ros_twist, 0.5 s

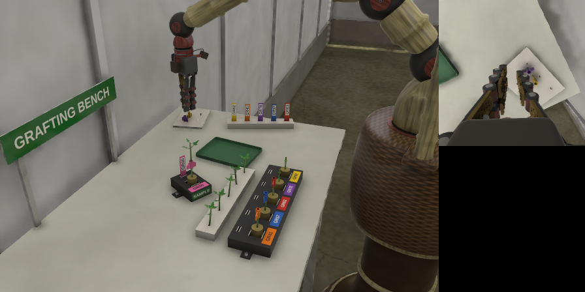R 760 223 92, -1 0 -100, 97 -23 -1, 18. Base. Camera -208 1210 669, 56 -68 -48, -77 -63 -1

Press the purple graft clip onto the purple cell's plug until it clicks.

twist: {linear: {x: 0.061, y: -0.027, z: -0.065}, angular: {x: 0.01, y: 0.01, z: 0.11}}
gripper: {position: 0.018}
cmd_vel: {linear: {x: 0.000, y: 0.000}, angular: {z: 0.000}}
